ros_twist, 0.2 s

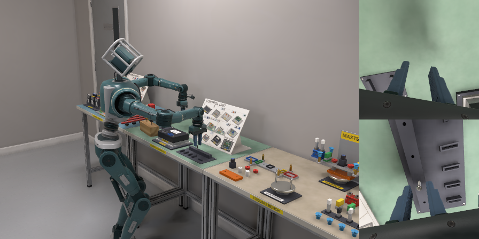R 473 -300 64, 0 0 -100, -91 -40 0, 25. L 501 216 104, 1 -1 -100, -1 -100 1, 35. Base. Camera -132 -2459 880, 21 94 -28, 98 -22 0

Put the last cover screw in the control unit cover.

right_twist: {linear: {x: -0.002, y: -0.002, z: -0.007}, angular: {x: 0.00, y: 0.00, z: 0.00}}
right_gripper: {position: 0.025}
left_twist: {linear: {x: 0.000, y: 0.000, z: 0.000}, angular: {x: 0.00, y: 0.00, z: 0.00}}
left_gripper: {position: 0.035}
cmd_vel: {linear: {x: 0.000, y: 0.000}, angular: {z: 0.00}}
